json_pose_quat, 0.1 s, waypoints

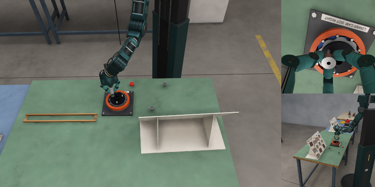R 476 149 891, 0 0 -100, -56 83 0, 19, tips 0 -17 152, 17 10 152, -16 9 152. Base. Camera 850 899 1859, -39 -50 -77, -76 64 -4
{"arm": {"position": [0.476, 0.149, 0.891], "rotation": [0.001, 0.295, -0.955, -0.002], "gripper": 0.019, "thumb": [0.000, -0.017, 0.152], "index": [0.017, 0.010, 0.152], "middle": [-0.016, 0.009, 0.152]}, "base": [0.000, 0.000, 0.000]}

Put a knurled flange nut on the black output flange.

{"arm": {"position": [0.475, 0.150, 0.890], "rotation": [-0.002, 0.295, -0.955, -0.001], "gripper": 0.005, "thumb": [0.000, -0.011, 0.150], "index": [0.011, 0.006, 0.149], "middle": [-0.010, 0.006, 0.150]}}
